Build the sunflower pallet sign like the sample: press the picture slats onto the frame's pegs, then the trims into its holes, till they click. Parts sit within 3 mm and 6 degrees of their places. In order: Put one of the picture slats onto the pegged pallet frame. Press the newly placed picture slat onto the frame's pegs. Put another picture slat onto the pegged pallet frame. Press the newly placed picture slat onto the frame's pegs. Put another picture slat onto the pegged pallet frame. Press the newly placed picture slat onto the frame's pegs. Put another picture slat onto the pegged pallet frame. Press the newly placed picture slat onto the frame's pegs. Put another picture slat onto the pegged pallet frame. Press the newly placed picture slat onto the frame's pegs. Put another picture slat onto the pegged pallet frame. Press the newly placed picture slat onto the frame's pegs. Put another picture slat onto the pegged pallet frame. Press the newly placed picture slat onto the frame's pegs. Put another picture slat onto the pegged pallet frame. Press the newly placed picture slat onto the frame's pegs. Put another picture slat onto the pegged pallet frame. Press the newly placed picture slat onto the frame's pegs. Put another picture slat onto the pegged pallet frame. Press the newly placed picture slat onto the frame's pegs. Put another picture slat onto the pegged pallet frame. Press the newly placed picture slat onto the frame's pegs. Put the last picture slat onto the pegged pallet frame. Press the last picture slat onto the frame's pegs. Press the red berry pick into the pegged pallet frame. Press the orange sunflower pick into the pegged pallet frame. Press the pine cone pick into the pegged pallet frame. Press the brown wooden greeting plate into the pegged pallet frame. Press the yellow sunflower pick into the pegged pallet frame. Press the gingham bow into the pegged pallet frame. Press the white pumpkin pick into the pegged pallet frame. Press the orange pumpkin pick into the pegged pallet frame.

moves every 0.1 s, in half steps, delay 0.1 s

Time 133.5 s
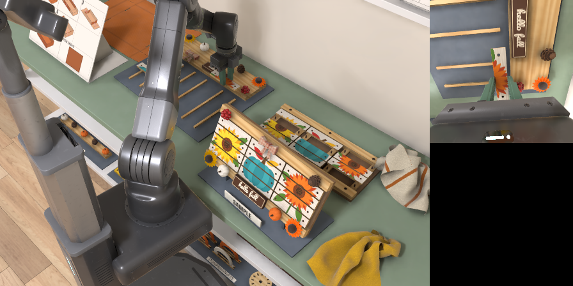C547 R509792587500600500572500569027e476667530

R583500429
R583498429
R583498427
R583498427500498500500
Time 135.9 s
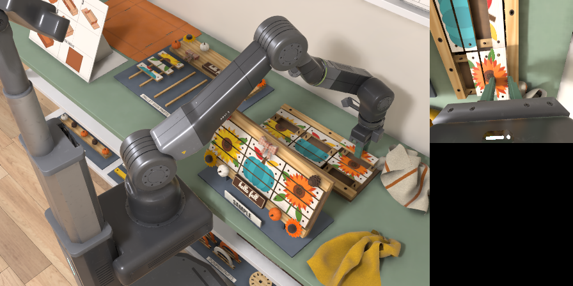C547 R607798506500600499570500571027e535683493

R499510498
R497506499
hold
hold
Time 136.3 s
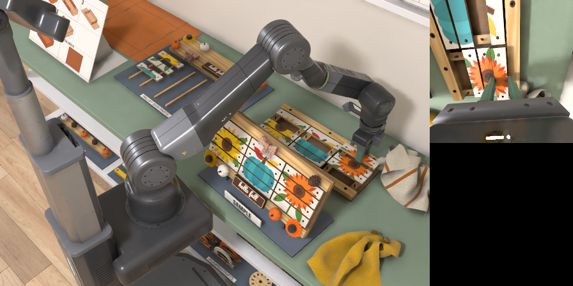C547 R607801506501600499570500571027e535684493

hold
hold
hold
R497498502
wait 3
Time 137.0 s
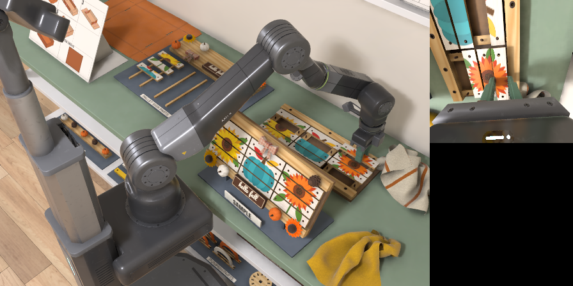C547 R607801506501600499570500571027e535684493

R497504499
R497510499
R498512501
R498510501
hold
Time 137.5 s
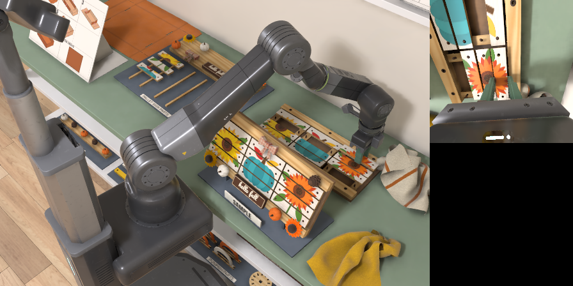C547 R607803506501600499570500571027e536686493

hold
hold
R497498499500500500510
R497498499500500500507
hold
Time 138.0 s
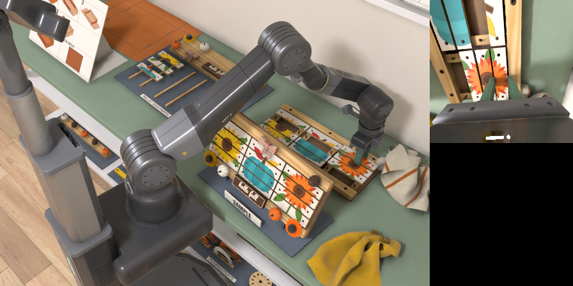C547 R607803506501600499570500571027e536686493

hold
hold
hold
R498494501
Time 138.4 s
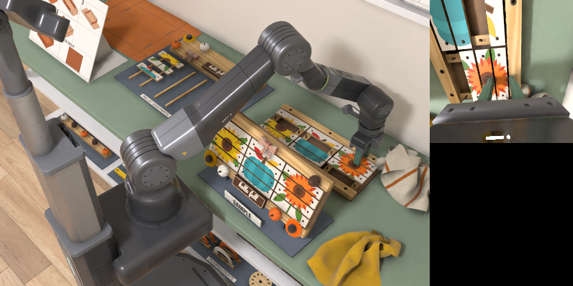C547 R607803506501600499570500571034e536686493

R498486501
R496486501500500500480
R496492501
hold
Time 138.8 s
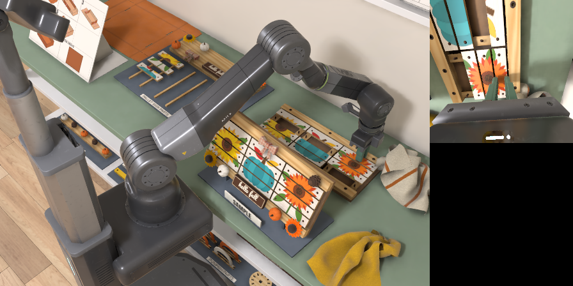C547 R607801506500600499570500571014e535685493

hold
R499502498
R499508498
R498516501
R498518501
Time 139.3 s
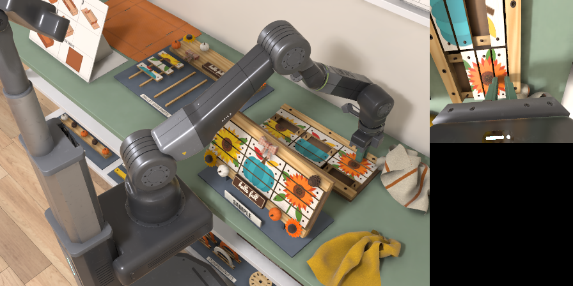C547 R607803506500600499570500571014e536686494

R497518499
R497526499
R497528499500500500500
R497528499
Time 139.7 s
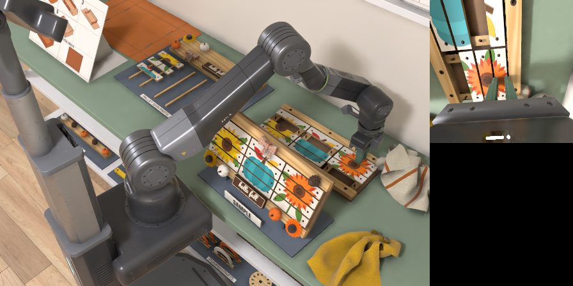C547 R607804506501600500570500571014e537686494

hold
hold
R497512499
R497496499
R496474501
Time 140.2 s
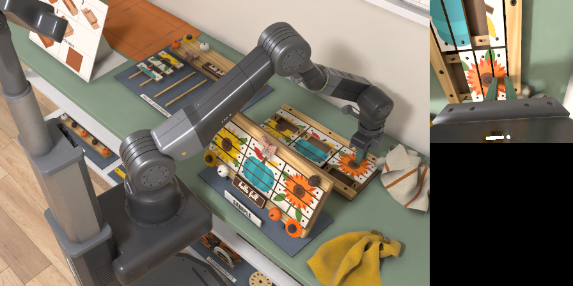C547 R607804507500600499570500571014e536686494

R492454503502500499526
R481450511
R466460518
R446470534
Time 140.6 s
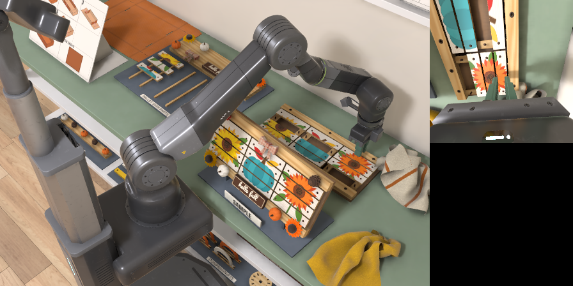C547 R603795509501600500570499571017e531679493

R429478548
R416486557
R410494559
R406498561
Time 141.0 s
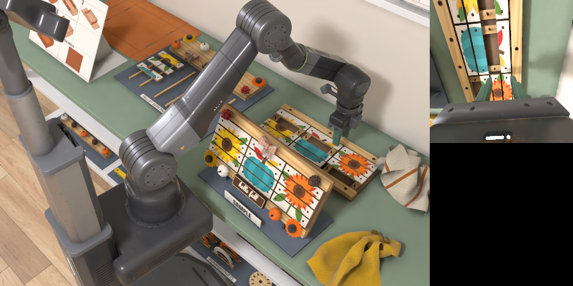C547 R586792520501600500570499571040e521670499

R406500561500502500500
R408500560
R408498560
R408498560
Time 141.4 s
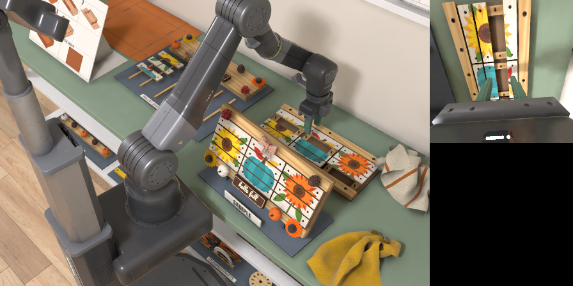C547 R566792533501600500571499571040e509665506

R408498560
R408498560
R408498560
R408500560
